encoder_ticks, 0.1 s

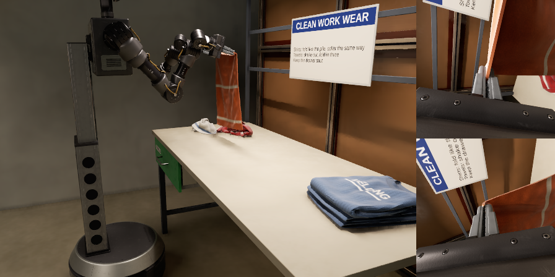R joints 38 -10 1 124 34 -90 -132, 648 -236 1350, 94 14 -31, -31 -4 -95, 3. L joints 52 8 -48 114 15 -86 -62, 652 33 1347, 92 -20 -33, -32 7 -95, 3. Torso joints 944. Base. Camera -133 -1889 1340, 35 90 -24, 93 -37 -1
2476,1932,2057,3454,2430,1026,542,3,2637,2143,1497,3340,2222,1067,1347,3,944,0,0,2048

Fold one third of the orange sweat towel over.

2473,1939,2053,3455,2428,1031,550,0,2637,2142,1497,3340,2223,1067,1348,0,944,0,0,2048
